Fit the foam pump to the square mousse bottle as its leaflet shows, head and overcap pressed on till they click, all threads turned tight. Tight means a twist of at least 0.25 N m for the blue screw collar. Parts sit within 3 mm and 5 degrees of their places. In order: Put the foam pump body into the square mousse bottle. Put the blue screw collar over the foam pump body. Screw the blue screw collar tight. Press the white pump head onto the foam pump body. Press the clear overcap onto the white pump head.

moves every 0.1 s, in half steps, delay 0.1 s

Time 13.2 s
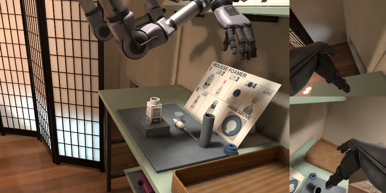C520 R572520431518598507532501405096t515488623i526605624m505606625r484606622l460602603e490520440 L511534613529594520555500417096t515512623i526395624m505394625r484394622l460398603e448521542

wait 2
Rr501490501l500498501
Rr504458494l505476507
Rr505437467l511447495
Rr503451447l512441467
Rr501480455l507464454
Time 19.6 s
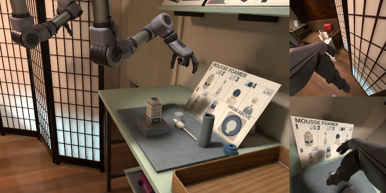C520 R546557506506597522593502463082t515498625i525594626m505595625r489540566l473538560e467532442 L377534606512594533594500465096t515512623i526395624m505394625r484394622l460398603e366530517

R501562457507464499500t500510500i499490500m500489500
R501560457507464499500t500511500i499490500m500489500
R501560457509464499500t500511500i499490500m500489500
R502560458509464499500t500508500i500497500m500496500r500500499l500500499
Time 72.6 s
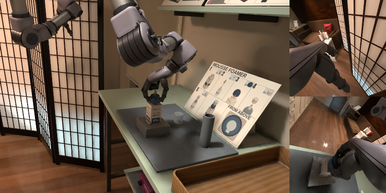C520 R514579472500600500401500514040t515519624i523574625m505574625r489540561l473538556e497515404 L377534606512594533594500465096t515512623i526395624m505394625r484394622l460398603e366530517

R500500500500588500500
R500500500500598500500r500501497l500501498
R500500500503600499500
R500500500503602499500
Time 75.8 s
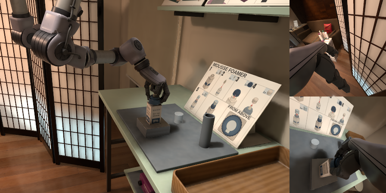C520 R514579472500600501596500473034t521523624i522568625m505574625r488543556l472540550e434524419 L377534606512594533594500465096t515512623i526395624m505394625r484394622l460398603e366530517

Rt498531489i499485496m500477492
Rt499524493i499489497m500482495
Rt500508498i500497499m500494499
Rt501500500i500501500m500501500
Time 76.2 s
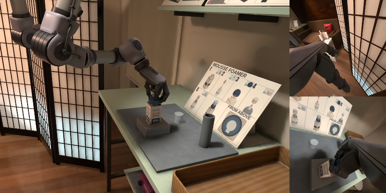C520 R514579472501600501596500472031t524524624i522567625m505573625r488543556l472540550e433524419 L378534606512594533594500465096t515512623i526395624m505394625r484394622l460398603e366530517

Ri500501500m500501500
Rt501500500i500501500m500501500
R499502497499500502500i500501500m500501500
Rt500498500i500503500m500503500
Rt497492500i501508500m500506499r500499503l500499503
Rt493488500i501513500m500508499r500499505l501498505
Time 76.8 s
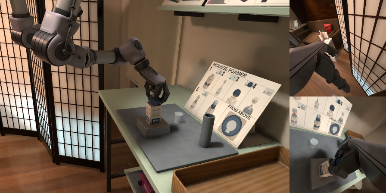C520 R514580471500600500596500472038t525521624i523571625m505578626r488543556l472540550e434524419 L377534606512594533594500465096t515512623i526395624m505394625r484394622l460398603e366530517

Rt492492500i501509500m500505500r500499505l501497506
Ri500503500m500501500r500499506l500499505
Rt497500500m500498500r500499505l500500504
Rt498500500m500498500r500499504
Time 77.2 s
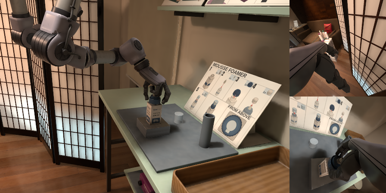C520 R514580471500600500596500472056t517512624i524581625m505583625r489541563l473538558e434524419 L377534606512594533594500465096t515512623i526395624m505394625r484394622l460398603e366530517

hold
hold
hold
R500476500
R500448500
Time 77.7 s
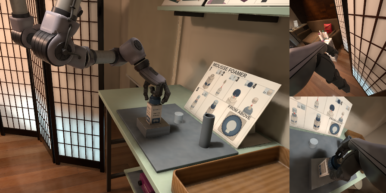C520 R514579471500600500596500472055t515512624i524581625m505582625r489540566l473538559e433524419 L377534606512594533594500465096t515512623i526395624m505394625r484394622l460398603e366530517

R500424500502500505500
R502414501504500510500
R502424501504500512500
R502442501502500510500
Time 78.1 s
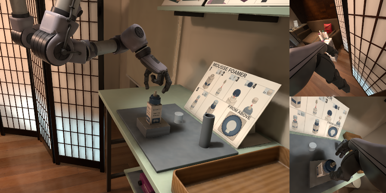C520 R514565471496600502596504472055t515512624i524581625m505582625r489540566l473538559e433524421 L377534606512594533594500465096t515512623i526395624m505394625r484394622l460398603e366530517

R500470500502500505500
R501490498
hold
hold
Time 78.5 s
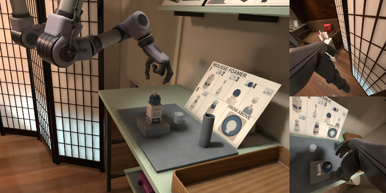C520 R514558471492600504596509472055t515512624i524581625m505582625r489540566l473538559e436525421 L377534606512594533594500465096t515512623i526395624m505394625r484394622l460398603e366530517

B500501498
B500508489
R499500502 B501520472
B502532455
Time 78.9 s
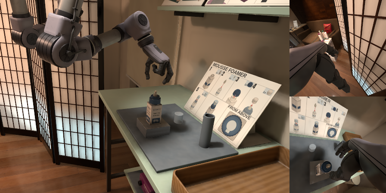C520 R513557470492600504595509471055t515512624i524581625m505582625r489540566l473538559e435525422 L379534607513594533593500464096t515512623i526395624m505394625r484394622l460398603e366530518

B503540445
B503540445
B502532456
B501519474
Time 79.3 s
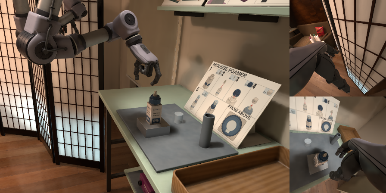C520 R499558465492600505589509456055t515512624i524581625m505582625r489540566l473538559e413525430 L388534621517594530586501449096t515512623i526395624m505394625r484394622l460398603e362530536

hold
hold
hold
hold
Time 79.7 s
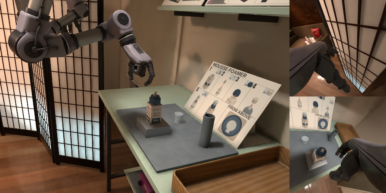C520 R497558464493600505588509453055t515512624i524581625m505582625r489540566l473538559e411525431 L391534623519594530584500447096t515512623i526395624m505394625r484394622l460398603e362530538

hold
hold
R515500519500488502500t500502500i500499500m500499500
R529502538499476506500t500505500i500495500m500496500
